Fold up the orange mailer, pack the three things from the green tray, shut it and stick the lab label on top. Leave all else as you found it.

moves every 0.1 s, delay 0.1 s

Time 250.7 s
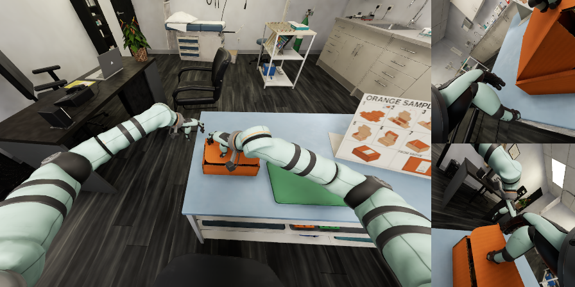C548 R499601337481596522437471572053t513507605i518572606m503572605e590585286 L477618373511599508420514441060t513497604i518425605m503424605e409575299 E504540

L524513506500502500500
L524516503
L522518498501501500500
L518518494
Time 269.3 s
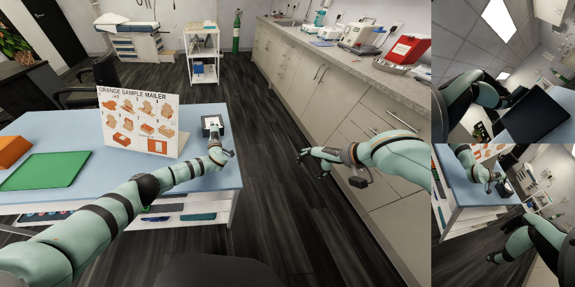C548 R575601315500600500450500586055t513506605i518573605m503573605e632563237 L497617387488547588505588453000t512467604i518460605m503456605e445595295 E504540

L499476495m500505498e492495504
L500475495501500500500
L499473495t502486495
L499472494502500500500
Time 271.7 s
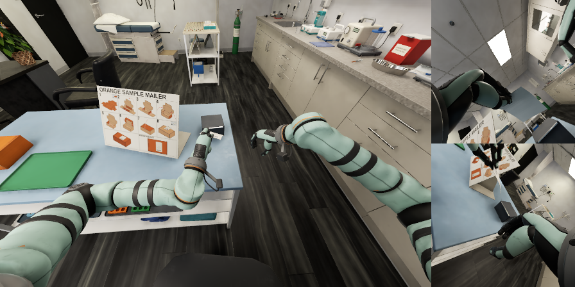C548 R534602340494599508440490579026t513518605i518556606m503557605e607582274 L494586336522541588490591460000t512467604i518460605m503457604e407595286 E504540

R470500516503497502500t500505500i500494500m500495500 L499495486501504500500
R479500512503498502500t500506500i500494500m500495500
R489499506502499501500t499506500i500494500m500495500
Rt499506500i500494500m500495500
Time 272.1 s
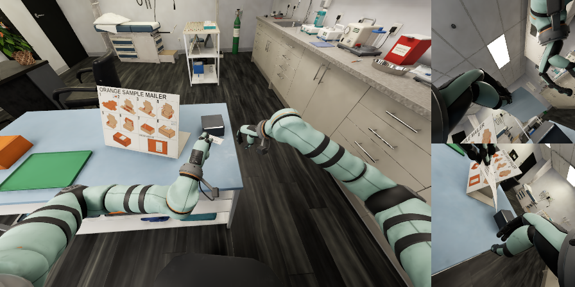C548 R525603345491599510437486577014t513524605i518549606m503551605e599584280 L494585333525541588489591461000t512467604i518460605m503457604e406595285 E504540

Rt500506500i500494500m500495500 L500498498
Rt500506500i500494500m500495500
Rt500506500m500495500
Rt500506500m500495500
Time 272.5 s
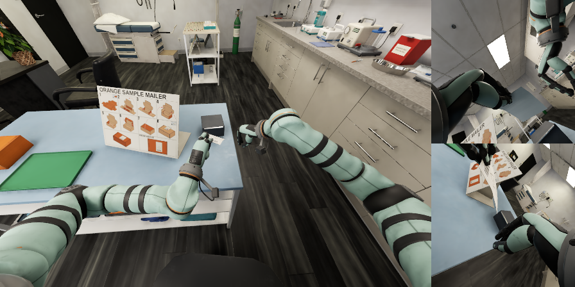C548 R525603345491599511437486577001t513531605i518543606m503545605e599584280 L494585333525541588489591461000t512467604i518460605m503457604e406595285 E504540

Rt500506500
Rt501507498i500496499m500498499 L501499500
Rt501510496i500495498m500497498
Rt500504499i500498500m500499500
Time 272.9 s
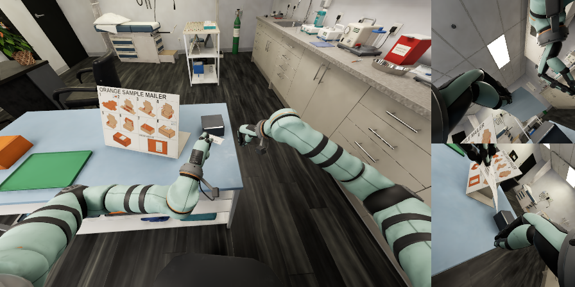C548 R525603345491599511437486577000t512535604i518542605m503541605e599584280 L494585333525541588489591461000t512467604i518460605m503457604e406595285 E504540

Rt501504499i499497499m500499500
Rt501504499 Li499506497
Rt501503499i499498500
hold
hold
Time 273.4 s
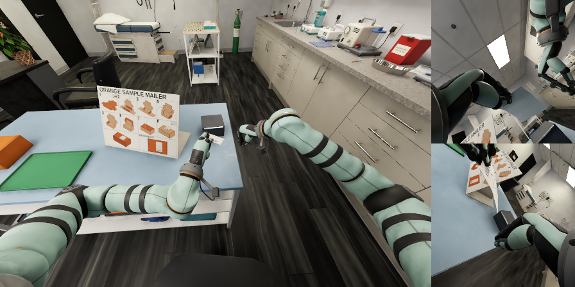C548 R525603345491599511437486577000t512534605i517542605m503541605e599584280 L494585333525541588489591461000t512467604i518460605m503457604e406595285 E504540

B501504501
B501510502
B502515503
B502520504
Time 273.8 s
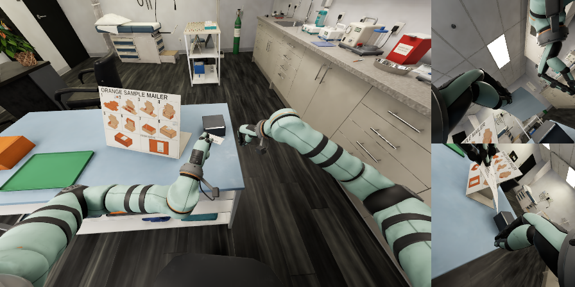C548 R524603346491599511437486577000t512534605i517542605m503541605e598584280 L494585333525541588488591461000t512467604i518460605m503457604e405595285 E504540

B503525505
Ri500499500 B504530507
B504534508
B504539508
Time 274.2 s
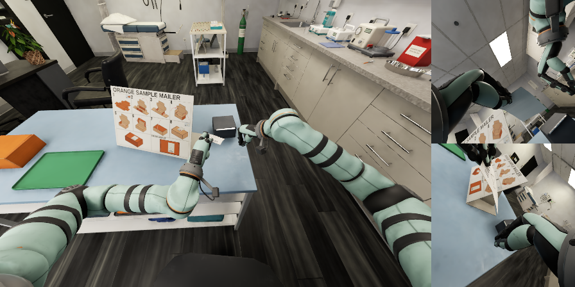C548 R524603346491599511437486577000t512534605i517542606m503541605e598584280 L494585333525541588488591461000t512467604i518460605m503457604e405595285 E504540

R498498499i500498499 B505543509
Lt503485494i499505498m500506497 B506547511
Rt501504499i500497499 B506551511
Rt501505498 B506555512
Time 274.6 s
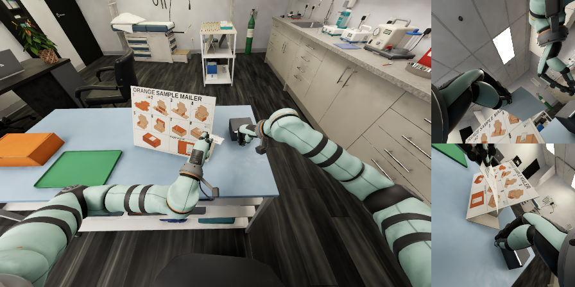C548 R524603346491599511437486577000t512534605i518543605m503541605e599584280 L494585333525541588489591461000t512467604i517460605m503458604e405595285 E504540

Ri500496499 B506559513
L498498498 B507561513
B507563513
Ri499497499 B507567514
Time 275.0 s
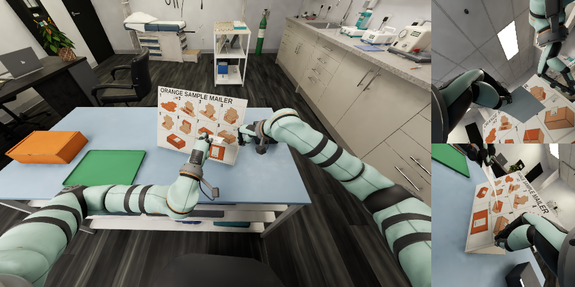C548 R524603346491599511437486577000t512535604i518542605m503541605e599584280 L494585333525541588489591461000t512467604i517459605m502458604e406595285 E504540

B508568515
B508569515
B508571516
Ri500498499 B508572516
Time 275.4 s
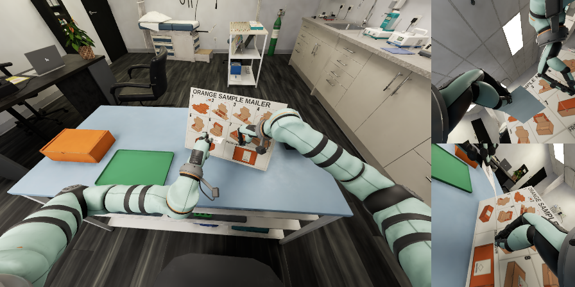C548 R524603345491599511437486577000t512535604i518542605m503541605e599584280 L494585333525541588489591461000t512467604i517459605m502458604e406595285 E504540

Rt501504499 B508572515
B508572515
B508573516
Rt501504499 B508571516
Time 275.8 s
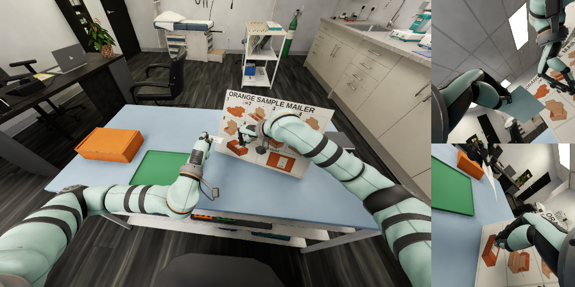C548 R524603345491599511437486577000t512534605i518541605m503541605e599584280 L494585333525541588489591461000t512467604i517459605m502458604e406595285 E504540

B507570515
B507569515
Rt500504498i501500500 B508567515
Ri501501500 B507565514
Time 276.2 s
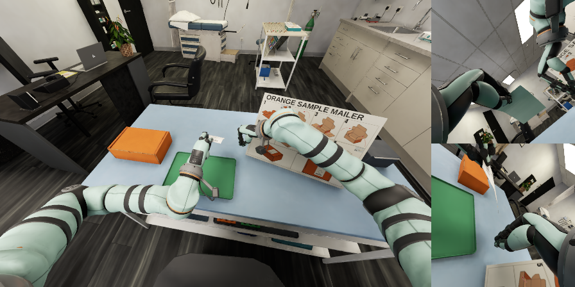C548 R525603345491599511437486577000t512534605i518540605m503541605e599584280 L494585333525541588489591461000t513467604i517459605m502458604e406595285 E504540

B507563513
B507560513
Lt501485494i500507497 B506557512
B506553511
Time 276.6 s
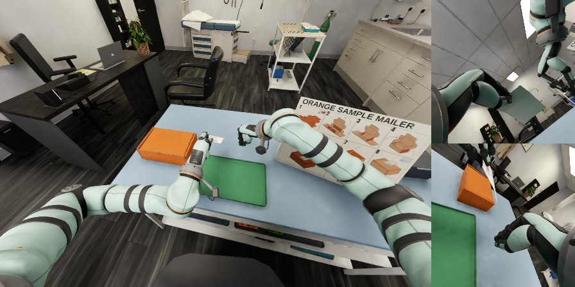C548 R525603345491599511437486577000t511534604i518540605m503541605e600584280 L494585333525541588489591461000t512467604i517459605m502458604e406595285 E504540

B506549511
B505546510
B505541509
B505537508
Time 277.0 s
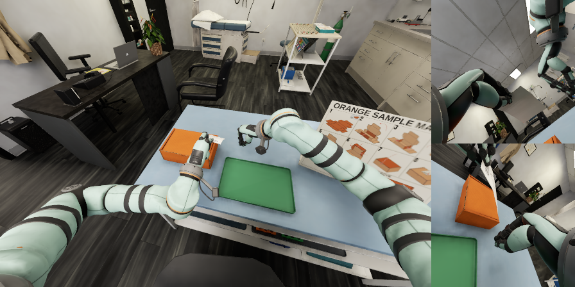C548 R525603345491599511437486577000t511534604i518540605m503541605e600584280 L494585333525541588489591461000t512467604i519460605m502458604e407595285 E504540

B504532507
B503528506
B502523505
B502517504
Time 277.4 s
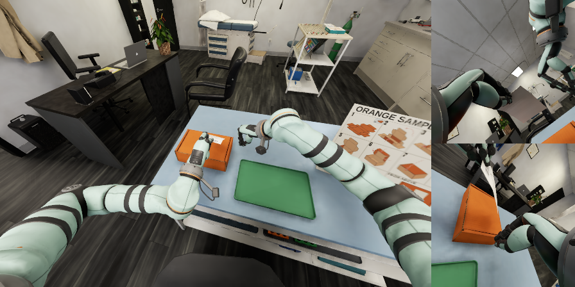C548 R525603345491599511437486577000t511534604i518540605m503541605e600584280 L495585333525541588489591461000t512467604i519460605m502458604e407595285 E504540

B502512503
B501507501
hold
hold
